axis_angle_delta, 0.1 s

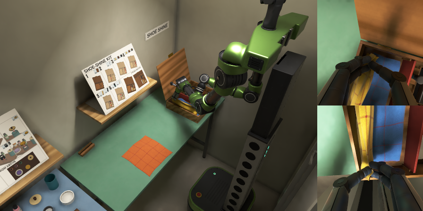R 409 -91 948, 0 5 -100, 1 -100 -5, 0, tips 0 -5 141, 12 6 144, -12 6 144. L 605 -85 948, 30 12 -95, 23 -97 -5, 0, tips 0 5 142, 12 -6 144, -12 -6 144. Base. Camera -288 1229 2240, 47 -59 -66, -78 -63 0

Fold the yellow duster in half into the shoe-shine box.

right position: -0.2 -1.3 -1.2; rotation: 0.98 0.18 0.02 2.1; thumb: 0.0 1.6 -1.0; index: 0.0 -1.4 -0.7; middle: 0.0 -1.3 -0.7
left position: 0.3 -1.3 -1.0; rotation: 0.91 -0.07 -0.41 2.4; thumb: 0.0 -1.7 -0.9; index: 0.0 1.3 -0.7; middle: 0.0 1.5 -0.7
base: 0.0 0.0 0.0
